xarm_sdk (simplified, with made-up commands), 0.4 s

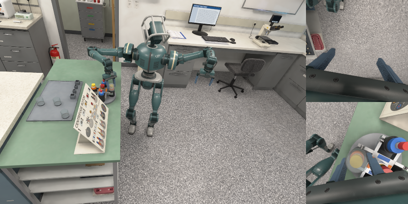R 374 -286 125, 16 18 -97, 76 -65 1, 51. L 333 474 285, 0 0 -100, 0 100 0, 110. Base. Camera 1545 81 1034, -76 1 -65, -10 99 13
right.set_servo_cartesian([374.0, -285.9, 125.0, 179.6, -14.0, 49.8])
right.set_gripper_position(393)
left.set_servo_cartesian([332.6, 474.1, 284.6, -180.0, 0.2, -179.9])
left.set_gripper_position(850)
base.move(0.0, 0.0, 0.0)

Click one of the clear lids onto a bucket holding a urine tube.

right.set_servo_cartesian([374.8, -284.8, 113.3, 180.2, -13.4, 49.7])
right.set_gripper_position(316)
left.set_servo_cartesian([335.3, 473.2, 284.5, -180.0, 0.1, -179.9])
base.move(0.0, 0.1, 0.0)
